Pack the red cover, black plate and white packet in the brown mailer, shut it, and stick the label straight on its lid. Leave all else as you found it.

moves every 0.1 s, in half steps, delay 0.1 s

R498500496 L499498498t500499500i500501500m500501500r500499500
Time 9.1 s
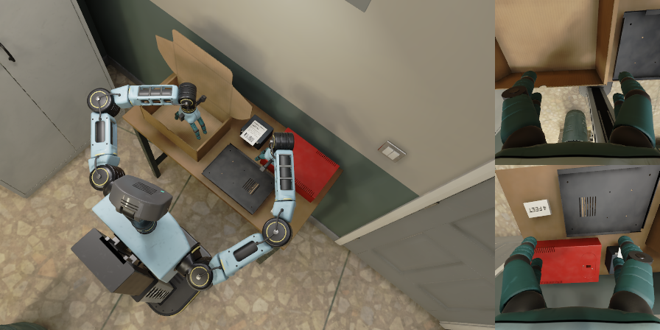C567 R555811374500600500425500566112t519434631i519566631m481566631r481434631e550769298 L469821421500600500575500434112t519566631i519434631m481434631r481566631e394776412

R508500483506480499500 L521498484500500496500t500488500i500512500m500512500r500488500
R523504464515448495500 L557498464500500491500
R537506445524418494500 L589496444502500484500t500489500i500511500m500511500r500489500
R546508434528404494500 L605494435501500482500t500496500i500503500m500503500r500497500
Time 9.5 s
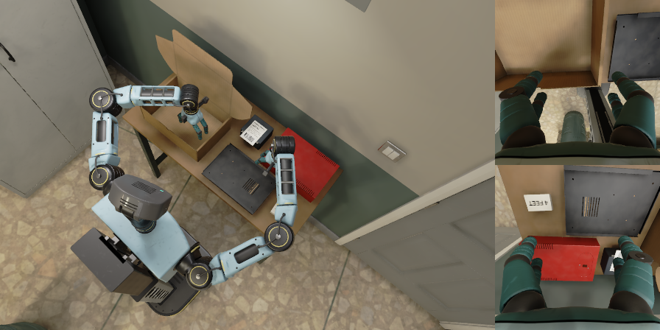C567 R557812371501600505415498553112t519434631i519566631m481566631r481434631e552769294 L475821418503600500575498434095t519555631i519444631m481444631r481556631e396776412

R547506432528400494500 L608494433502500480500t500492501i500512502m500512502r500488502
R546506434529402492500 L607496436500500480500t500496500i500504500m500504500r500496500
R545506437528402490500 L605496437500498480500e577490491
R545508437529402487500 L605496437500498480500t500499499i500501499m500501499r500499499e577488486
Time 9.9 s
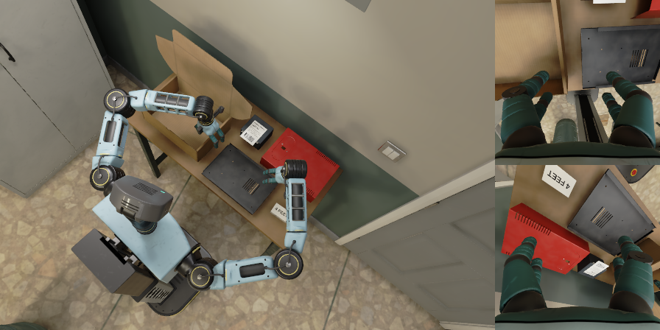C567 R565813360497597522400498496112t519434631i519566631m481566631r481434631e559775276 L494820407513599501575490434081t519548632i519452632m481452632r481548632e408775412

R545508437529402485500 L605496437502498480500t500488500i500518500m500518500r500482500
R545508437531404480500 L605496435501500478500t500500499i500499500m500499500r500501500
R545506437532406478500 L605496435501500478500t500503500i500497499m500497499r500503499
R543508438535408474500 L605496437501500478500
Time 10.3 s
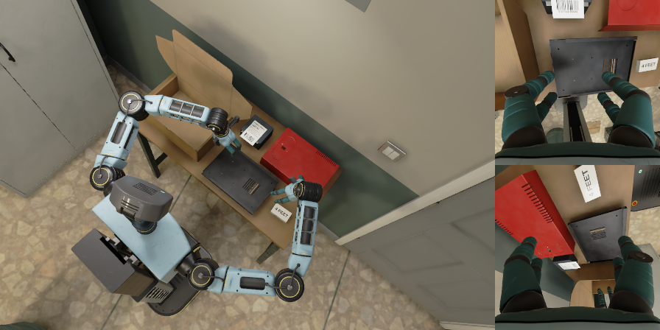C567 R573814350489593535419512443112t519434631i519566631m481566631r481434631e561781260 L512819396524597501574483435070t519544631i519457632m481457632r481543632e422773409

R543508438535410470500 L605496437501500478500
R543508438538412466500 L605496437501500478500
R543508438541414465500 L605496437502500480500
R543508438544414461500 L604496439502500480500
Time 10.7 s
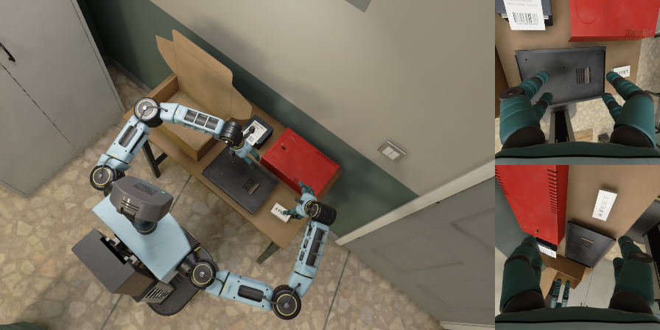C567 R581816339483586547463539416112t519434631i519566631m481566631r481434631e558786247 L531819386535594502571475434080t519548631i519452631m481452631r481548631e436773404

R543508438546416460500 L604496439502498480500
R544508440546416460500 L604496439501498478500
R544508440546416460500 L581496450501500482500
R542508442548416460500 L546496471
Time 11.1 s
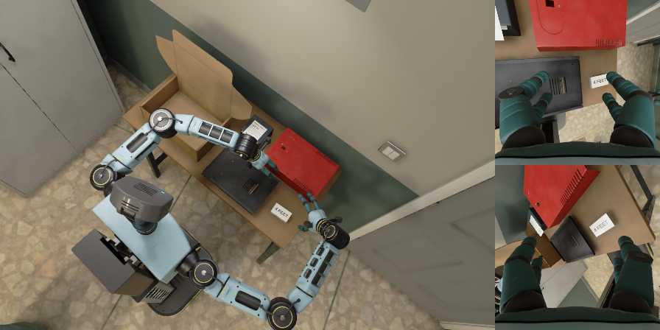C567 R588817329474577559517564425112t519434631i519566631m481566631r481434631e555789238 L550818375545589503568468435081t519548631i519452631m481452631r481548631e450775395

R534504453538434466500
R517502473524460479500
L496498502
hold
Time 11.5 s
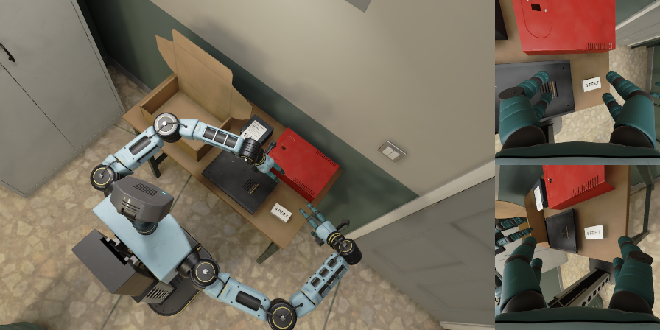C567 R594818322465569563551571451112t519434631i519566631m481566631r481434631e555791238 L554818373548588503567466434081t519548631i519452631m481452631r481548631e453775391

hold
hold
hold
hold
R494496501 L493498499
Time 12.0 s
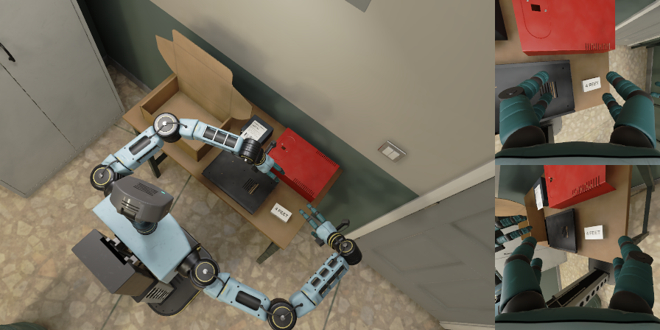C567 R594818321465569563552571452112t519434631i519566631m481566631r481434631e555791238 L554818373548588503567466434081t519548631i519452631m481452631r481548631e454775391

hold
R493496499
hold
R496498500 L496498502
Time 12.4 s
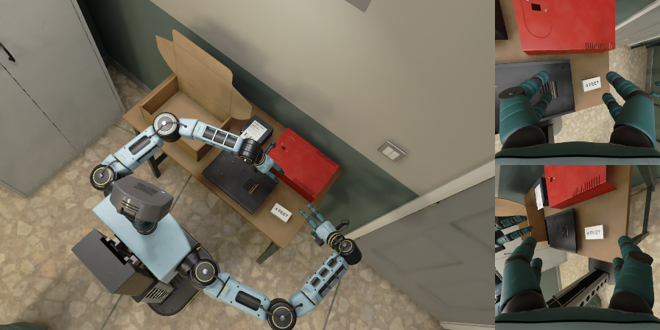C567 R594818322465569563552571452112t519434631i519566631m481566631r481434631e555791238 L554818373548588503567466434081t519548631i519452631m481452631r481548631e453775391

hold
B501500501
B508498504
B519496511
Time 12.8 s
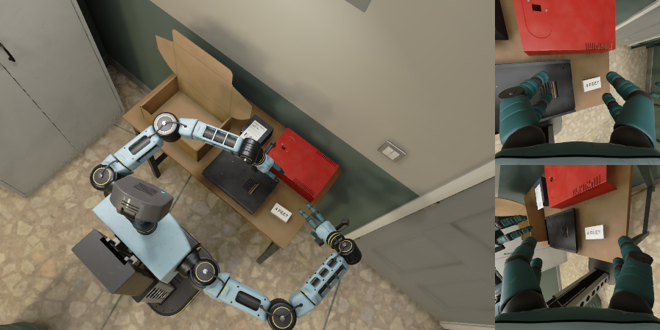C567 R593818322464569563552571452112t519434631i519566631m481566631r481434631e555791238 L554818373548588503567466434081t519548631i519452631m481452631r481548631e453775391

B532494519
R505504507498500501500 B541492525
B548491528
B549491529
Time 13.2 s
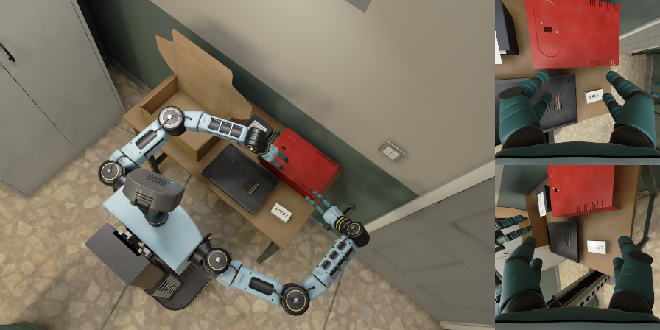C567 R603818339461569561554570455112t519434631i519566631m481566631r481434631e567791251 L560818388548588506571466438081t519548631i519452631m481452631r481548631e458775399

B546491527
B539492523
B529494518
B517497510
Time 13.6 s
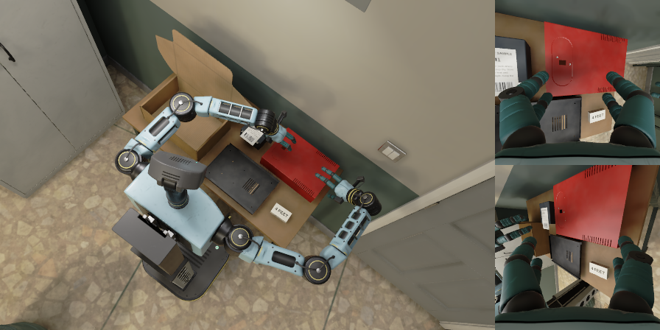C567 R614818363457569557558570458112t519434631i519566631m481566631r481434631e584791272 L568818409547588509575465444081t519548631i519452631m481452631r481548631e464775412

R493496496
hold
hold
hold
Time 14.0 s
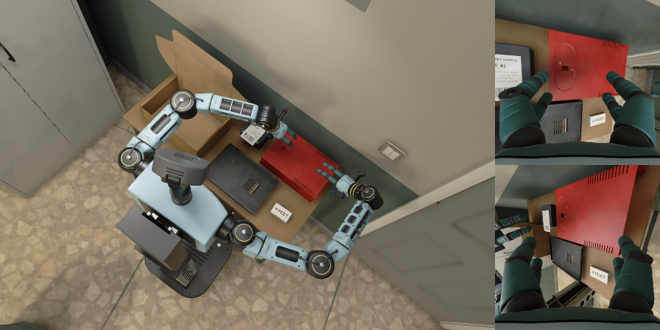C567 R614818366456569557558570459112t519434631i519566631m481566631r481434631e588791277 L568818411547588510575465444081t519548631i519452631m481452631r481548631e466775416

hold
hold
hold
hold
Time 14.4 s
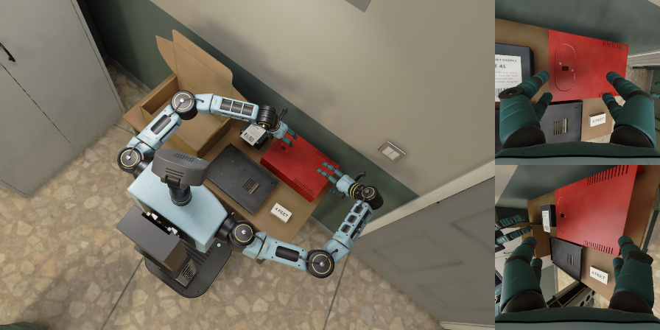C567 R615818366456569557558570459112t519434631i519566631m481566631r481434631e588791278 L568818411547588510576466444081t519548631i519452631m481452631r481548631e466775415

E498499
E481492
E454480
E428469
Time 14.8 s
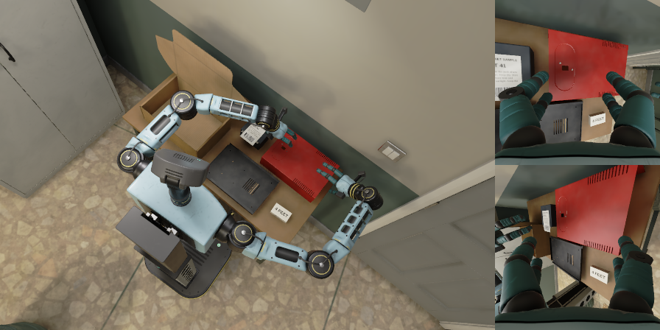C567 R614818366456569557558570459112t519434631i519566631m481566631r481434631e588791278 L568818411547588510576466444081t519548631i519452631m481452631r481548631e466775415

E420465
E435472
hold
hold
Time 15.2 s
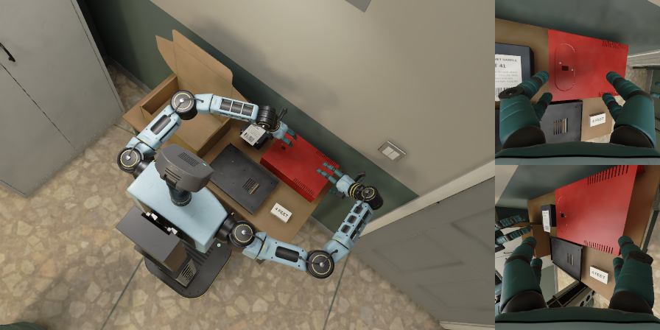C567 R614818366456569557558570459112t519434631i519566631m481566631r481434631e588791278 L568818411547588510576466444081t519548631i519452631m481452631r481548631e466775415

hold
hold
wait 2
R498504504 L498506501
R508528521 L501536512
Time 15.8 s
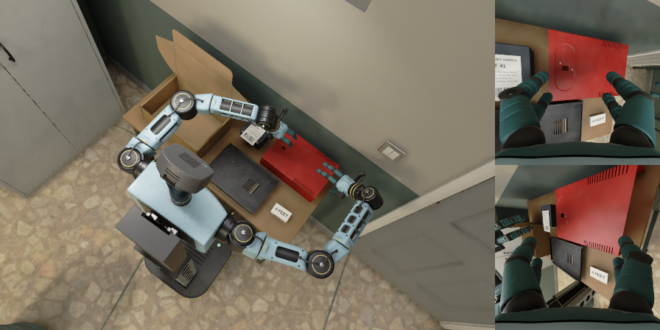C567 R614818366456569557558570459112t519434631i519566631m481566631r481434631e588791278 L568818411547588510576466444081t519548631i519452631m481452631r481548631e466775415

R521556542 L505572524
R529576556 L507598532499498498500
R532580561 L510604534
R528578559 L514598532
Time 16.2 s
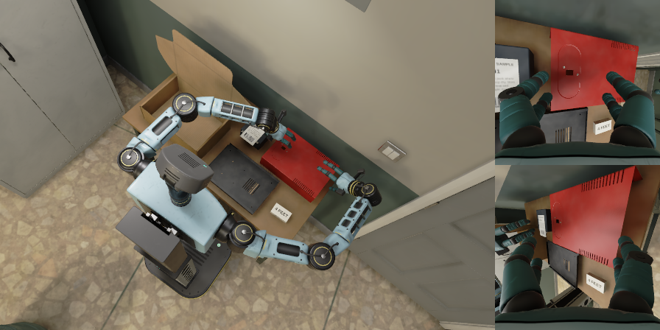C567 R618827373455569557558571459112t519434631i519566631m481566631r481434631e590793284 L570830415547588510576465445081t519548631i519452631m481452631r481548631e467780416

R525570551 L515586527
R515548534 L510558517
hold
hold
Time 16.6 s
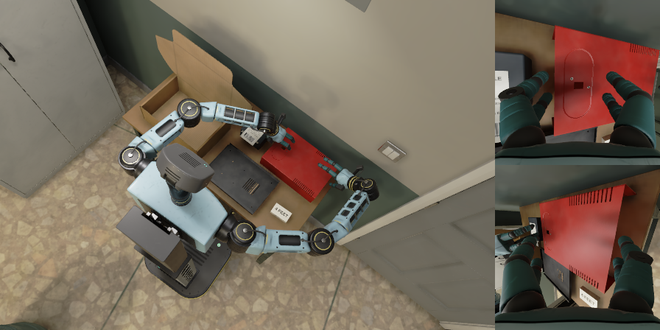C567 R623839381455569557558571459112t519434631i519566631m481566631r481434631e591797296 L573844420547588509576465445081t519548631i519452631m481452631r481548631e469789415

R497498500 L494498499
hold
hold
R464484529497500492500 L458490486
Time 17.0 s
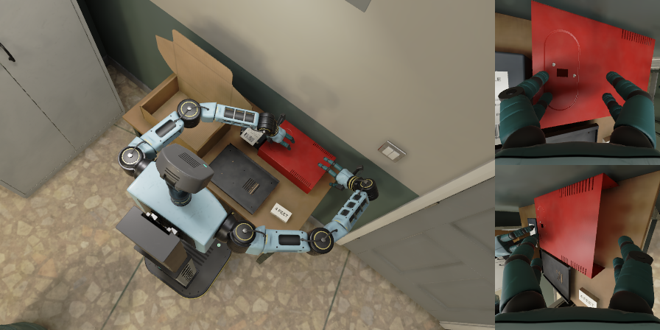C567 R623839381456569557558570459112t519434631i519566631m481566631r481434631e591797297 L572844420548587510576465445081t519548631i519452631m481452631r481548631e469789415

R427468556497500485500 L417478472
R399452579495502479500 L382468461
R390450583496504478500 L369466457
R391454585496504478500e502476523 L371468456
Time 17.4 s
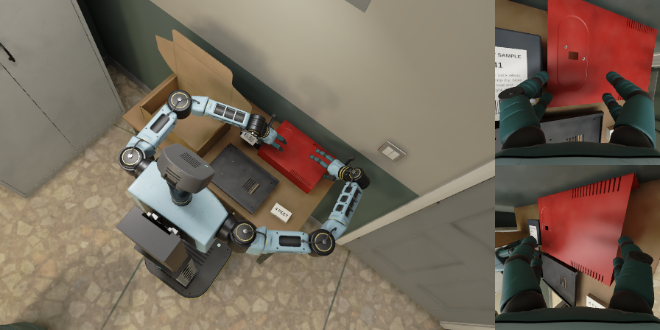C567 R612834391462574555564564457112t519434631i519566631m481566631r481434631e591795295 L559841416548587510576464445081t519548631i519452631m481452631r481548631e459785422

R394462583497502480500 L375470458
R396470584496502478500 L378468463
R394478585496502478500 L378466473
R392488587496504478500 L380462489
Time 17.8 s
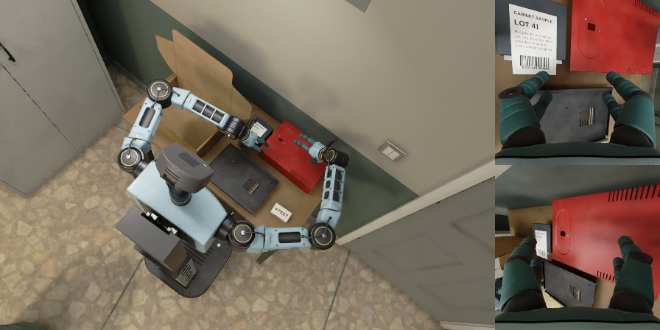C567 R595828406474580554571554454112t519434631i519566631m481566631r481434631e591791300 L538836409549587510575464445081t519548631i519452631m481452631r481548631e442780429

R390496586496504478500 L382460508e390482506
R390506586496504478500e480478594 L387458529e383486499
R392512587496502478500e472478600 L393456547
R396520584496502478500e463478604 L397454559
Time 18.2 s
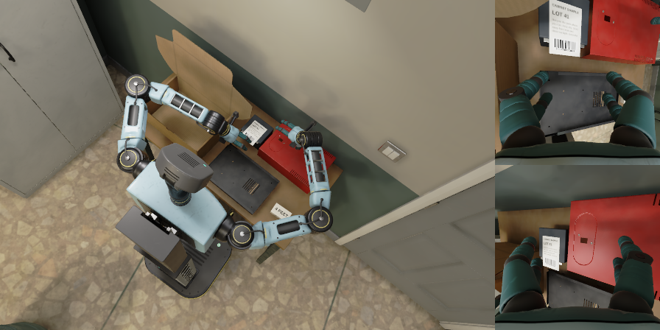C567 R577828421485585551576543451112t519434631i519566631m481566631r481434631e589788314 L519829411548587510576464445081t519548631i519452631m481452631r481548631e423777430

R406528582496502481500 L406462564
R438550568497502485500 L435500560
R472566553498502491500 L469536553
R497558530 L492544533
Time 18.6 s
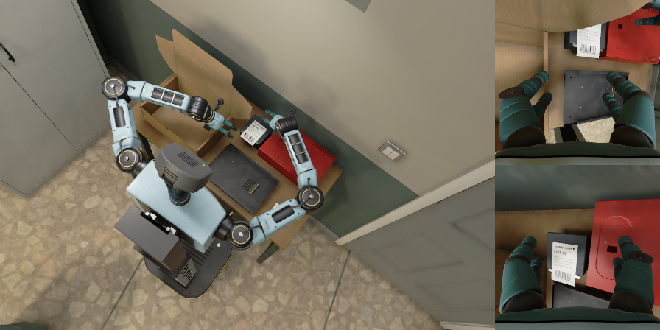C567 R562834435495587549580533449112t519434631i519566631m481566631r481434631e583786331 L504825422548587510575464445081t519548631i519452631m481452631r481548631e403778427

L503528515501500502500
hold
hold
hold
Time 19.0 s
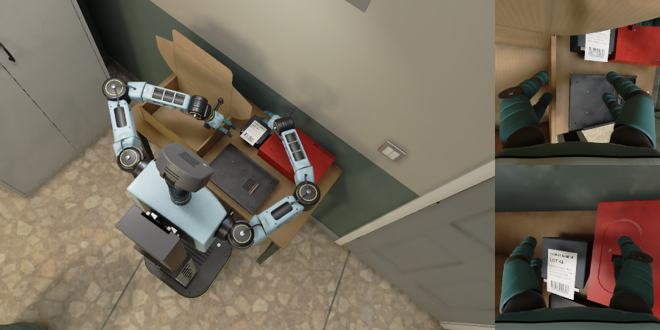C567 R563840438496587549580532449112t519434631i519566631m481566631r481434631e580789335 L505830425548587510576465445081t519548631i519452631m481452631r481548631e402781427

hold
hold
R503500498 L502498499
R503500498
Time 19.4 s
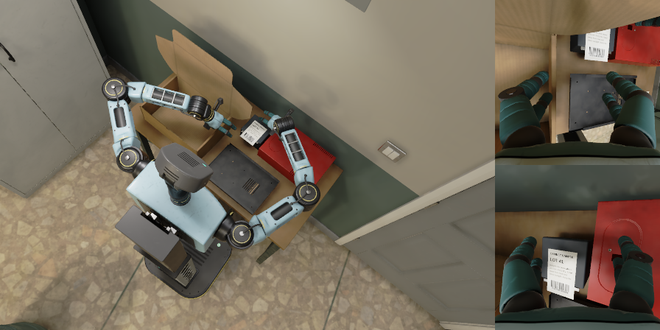C567 R563840438496587549580532449112t519434631i519566631m481566631r481434631e581789335 L504830425548587510576465445081t519548631i519452631m481452631r481548631e402781428

hold
L500498497
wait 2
R500516497
R500534497
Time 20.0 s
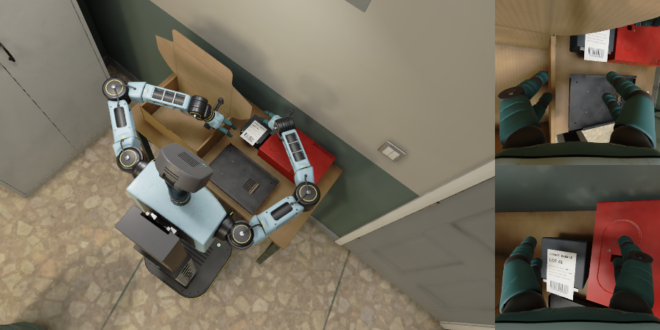C567 R563840438496587549579532449112t519434631i519566631m481566631r481434631e581789335 L505830425548587510576465445081t519548631i519452631m481452631r481548631e402781428

R500540497
R500534497
R508518491
R520514483
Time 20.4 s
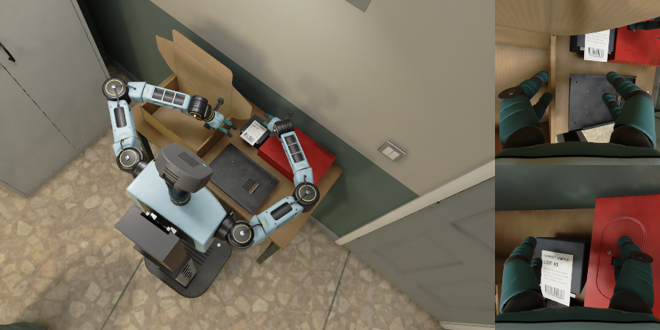C567 R563845437497587549580532449112t519434631i519566631m481566631r481434631e580791335 L505830425548587510576465445081t519548631i519452631m481452631r481548631e402781428

R529504476
R533500471
R533500471m500506498
R528498474m500509497 L507500492
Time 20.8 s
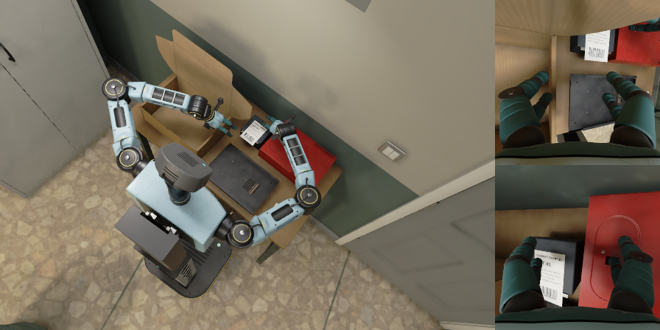C567 R566847435496587549580532449112t519434631i519566631m481559633r481434631e582792332 L505830425548587510576465445081t519548631i519452631m481452631r481548631e402781428

R520484483m500510496 L537510473
R515466487m500511496 L570520453
R533452473502500506500m500511496 L595528437e614490520
R557450453503498515500m500509496 L604528436e624492513
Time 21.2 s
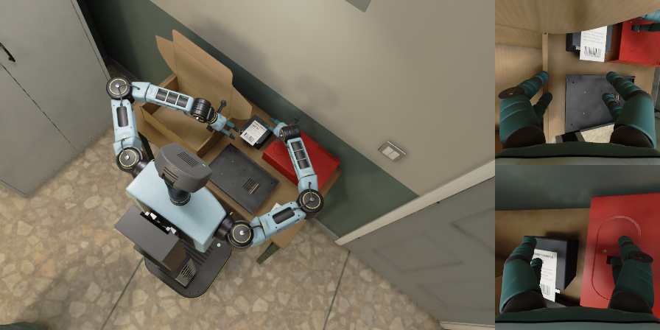C567 R570845432496587549579532449112t519434631i519566631m481563632r481434631e584791329 L510831422548587510576465445081t519548631i519452631m481452631r481548631e408781429

R583454431505498521500m500501499 L604526446e622496504
R595456420505496524500m500496501 L605524460e615504497
R601462418505496524500 L603522484
R600470419505496524500 L601520502
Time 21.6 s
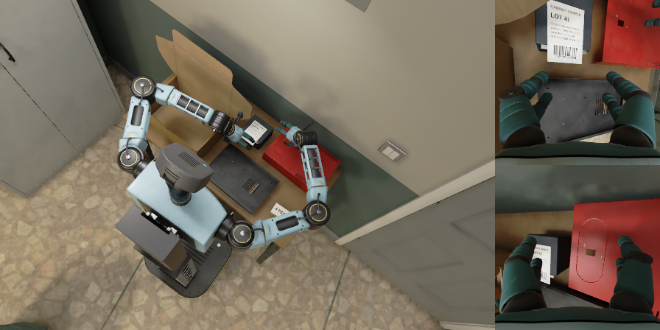C567 R582837422487585552576542450112t519434631i519566631m481569630r481434631e589791317 L528836413547588510576465445081t519548631i519452631m481452631r481548631e429779431

R598482420505496524500m500498501 L599518519
R596492422507498522500 L599514529
R593502424505498521500 L598514535
R590512426505498521500 L597514538
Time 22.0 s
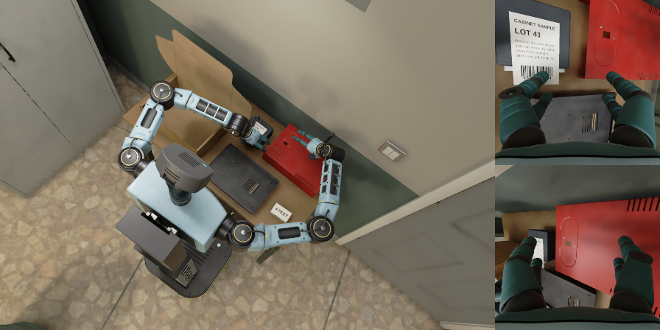C567 R599833409474580554571554454112t519434631i519566631m481566631r481434631e591793305 L545840414547588509576465445081t519548631i519452631m481452631r481548631e446782428

R587518429505496521500 L597514538
R587524429504496522500 L597512540
R584526428503496520500 L598512539
R580524434504498519500 L593512538
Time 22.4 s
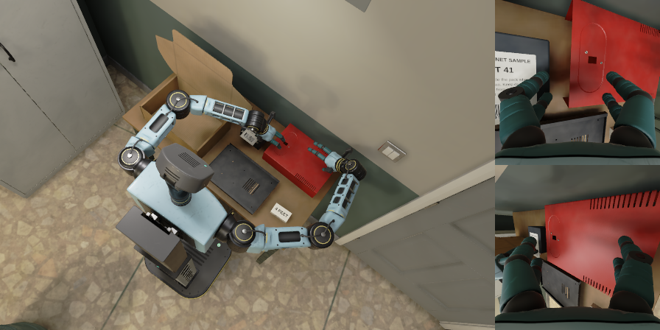C567 R615836396463574556564564457112t519434631i519566631m481566631r481434631e591796302 L563843421547588509576465445081t519548631i519452631m481452631r481548631e461787421

R554518452 L563510525
L529504513
hold
hold
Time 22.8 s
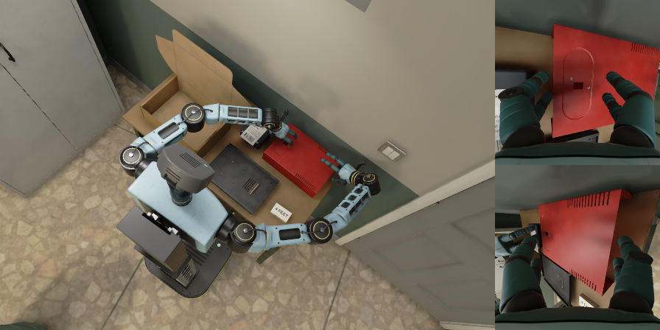C567 R627839387456569558558571460112t519434631i519566631m481566631r481434631e591798307 L576845425547588509576465445081t519548631i519452631m481452631r481548631e473791411

hold
hold
hold
R496498498 L496500498
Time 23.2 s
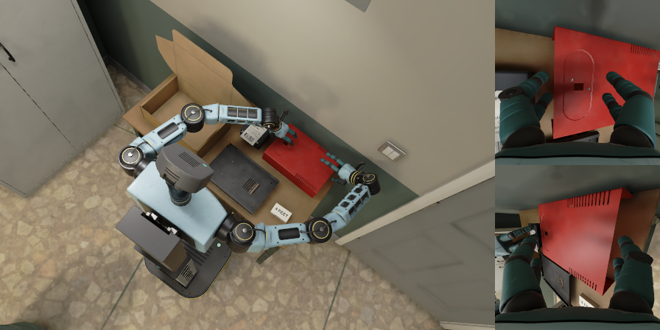C567 R626839387456570557558570459112t519434631i519566631m481566631r481434631e590798307 L576844426548587510576465445081t519548631i519452631m481452631r481548631e473791411

R493498498 L493498498
R493496498500500500500
R493498498
hold
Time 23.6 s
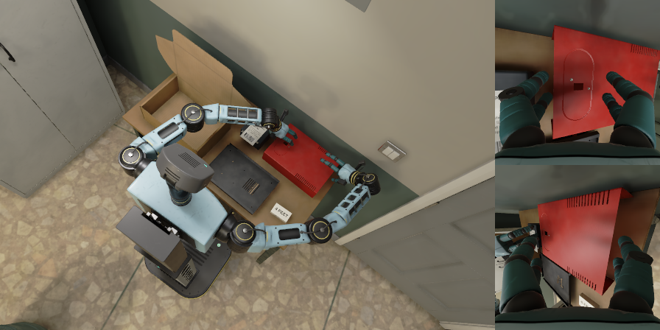C567 R626839387456570557558570459112t519434631i519566631m481566631r481434631e591798306 L576844426548587510576465445081t519548631i519452631m481452631r481548631e473791412

hold
hold
R494522502 L496522501498500497500
R491544504 L496544501495500494500
R486554511 L499552498494500492500
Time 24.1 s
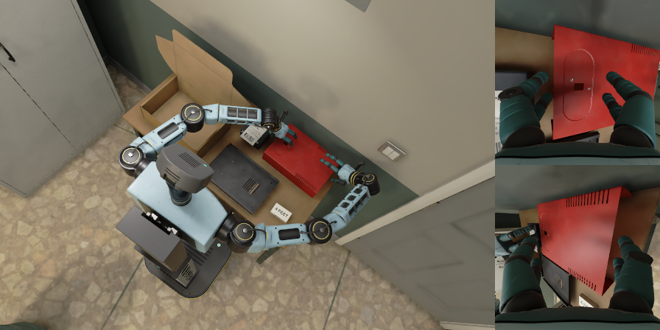C567 R626841387456569557558570459112t519434631i519566631m481566631r481434631e591798306 L576846426548587509575464445081t519548631i519452631m481452631r481548631e473791412

R481546514 L506540495494500492500
R474528519 L514524489494500492500
R471514521 L518512487495500494500
R477504517 L512502489496500495500
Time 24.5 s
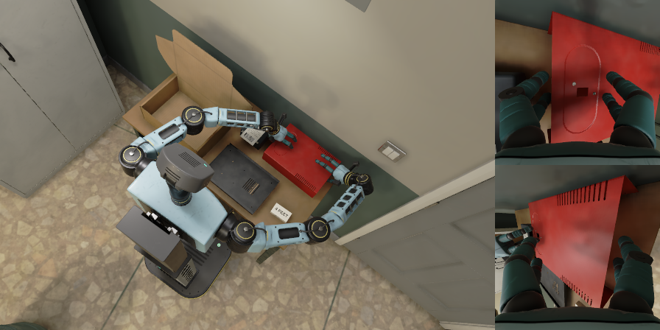C567 R623849390456569557558570459112t519434631i519566631m481566631r481434631e590802307 L578853425552585506574459447081t519548631i519452631m481452631r481548631e473796411

R486500508
hold
hold
hold
hold
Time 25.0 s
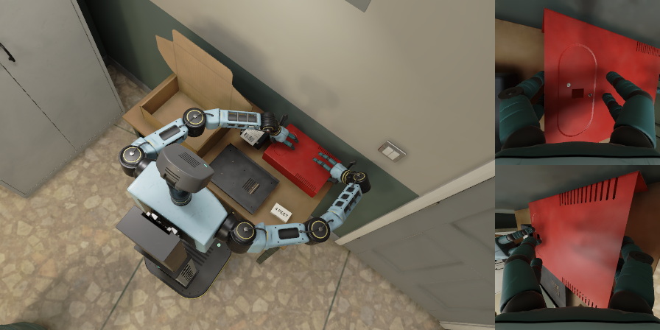C567 R621849392456570557558570459112t519434631i519567631m481566631r481434631e590802307 L579853424553584505573457447081t519548631i519451631m481450631r481548631e474798410

hold
R494496499 Lm500501501
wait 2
Ri500499501 Lm500502500
Ri500498501 Li500500501
Rm500499501
R494494499 L496496498m500502500
R493480498i500497501 L498480497i500501500
R493460498m500498501e503480498 L496460495m500503500
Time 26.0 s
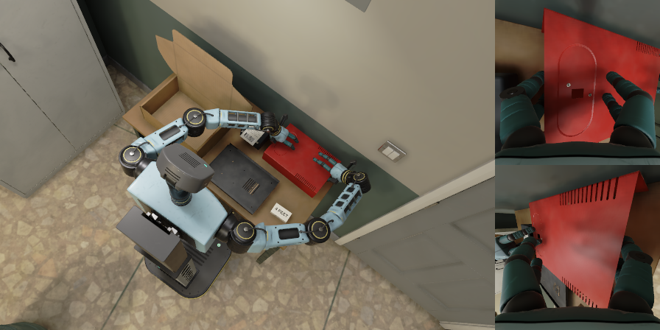C567 R621849392456570557558570459112t519434631i519567631m481567631r481434631e590802307 L579853424553584505573457447082t519548631i519451632m481451631r481548631e474797410

R491430494 L494430492
R486408488m500496501 L488408487m500504501
R479398481 L481398477500502500500
R471400471i500496501 L472402469m500505501
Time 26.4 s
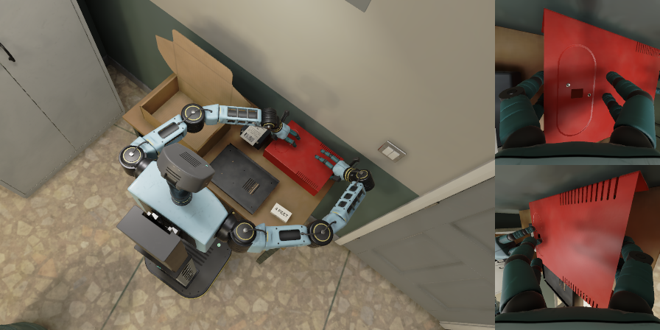C567 R620838391456570557558570459112t519434631i519567631m481567631r481434631e591798304 L579842423554584505573457447082t519548631i519450631m481450631r481548631e473793412

R461414457 L463414453i500502499
R450430442m500497502 L451430440500500500500
R438448426m500497502 L438446422
R429458413m500496502 L429458411500498500500i500502500m500505501
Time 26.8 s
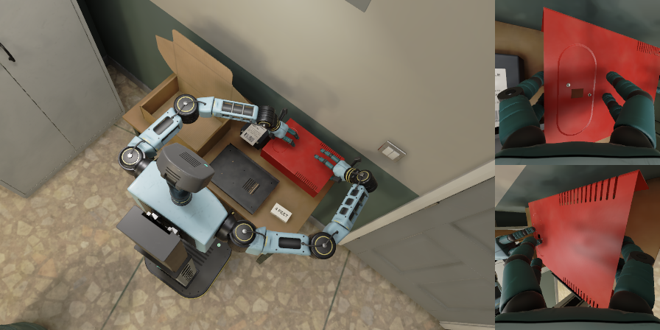C567 R614824383457570557558570459112t519434631i519566631m481567631r481434631e591793293 L573829416554584505573457446081t519548631i519451630m481450631r481548631e467784416

R422464408 L423464405m500506500e455454520
R421468406 L422466404
R421468407500496503500m500495502 L422468404i500502501
R421468406 L423468403
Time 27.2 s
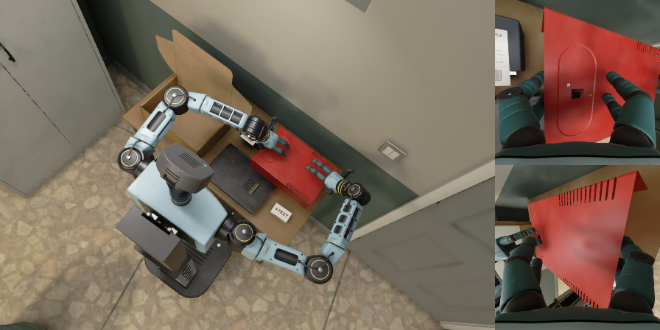C567 R602818367457570558558570459112t519434631i519566631m481567631r481434631e587791273 L560823400554584506573457447081t519548631i519451630m481451631r481548631e458777421

R421468406m500495501 L423468403m500505501
R426470413m500494501e445492419 L427470407500498503500
R447478438e460500445 L447478435
R469488468i500498502 L470488465
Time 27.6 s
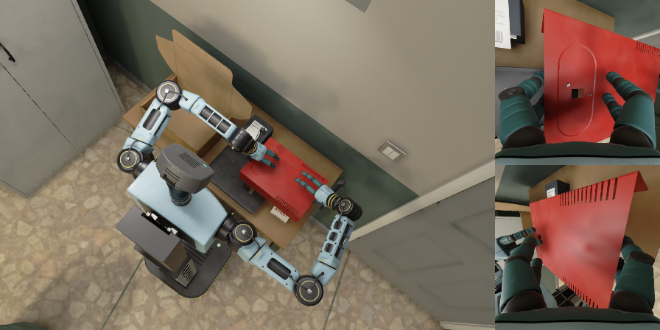C567 R590813352456570557558570459112t519434631i519566631m481565631r481434631e577788257 L548818384554584506573457447081t519548631i519451631m481451631r481548631e453770422

L490496490498500501500
Rm500497502
hold
Rm500498502
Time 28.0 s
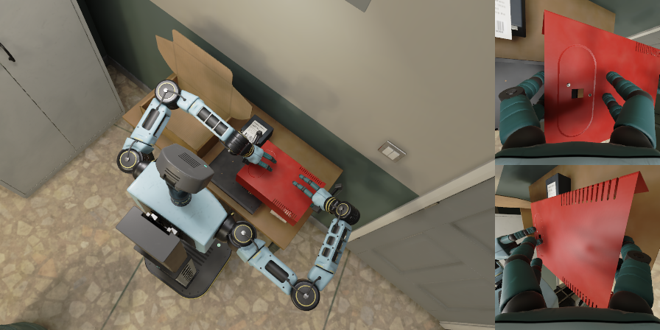C567 R588813350455569557558571459112t519434631i519568631m481565631r481434631e575789253 L546818382554584506574457448081t519548631i519451631m481452631r481548631e453769422

hold
Ri500495501
hold
R494498505i500495501 L496496501
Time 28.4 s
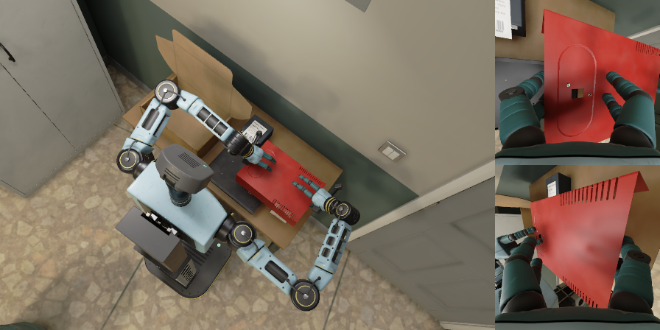C567 R588813349455569557558571460112t519434631i519567631m481567631r481434631e574789253 L545818382554584506573457448081t519548631i519451631m481451631r481548631e452769422

R468496524m500495501 L470496520
R436492547 L439496545499500498500
R411488568 L413496567
R399486579 L403498577
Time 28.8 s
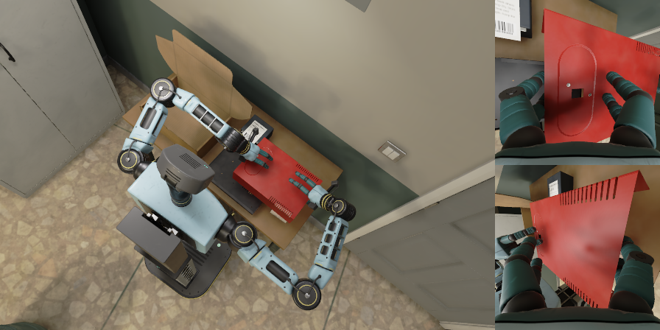C567 R583812354455569556558570459112t519434631i519566631m481566631r481434631e575789254 L540818386554584505573456448081t519548631i519451631m481451631r481548631e448770424

R399488579 L401498578497500500500
R403488577503500500500 L404498576e376520517
R403490574 L406498574499500498500e373522506
R403488574 L406498574
